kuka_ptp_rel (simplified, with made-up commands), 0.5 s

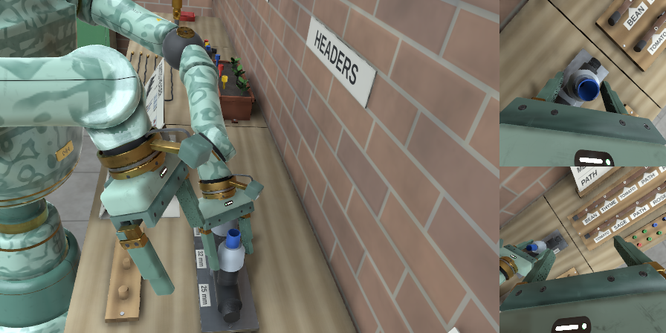R joints 123 62 -118 110 -120 78 27, 518 -327 305, 43 -1 -90, 0 -100 1, 110. L joints 83 -6 -105 58 -122 57 19, 555 -123 108, 34 -30 -89, -64 -77 1, 70. Torso joints 402. Base. Camera 630 -683 672, -10 84 -54, 97 19 12

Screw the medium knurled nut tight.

R: PTP_REL {A1 -8.66, A2 -15.12, A3 1.49, A4 -8.12, A5 6.02, A6 -0.90, A7 -4.98}
R: GRIP(72.0)
L: PTP_REL {A1 10.53, A2 12.60, A3 0.85, A4 22.86, A5 -2.53, A6 7.80, A7 9.98}
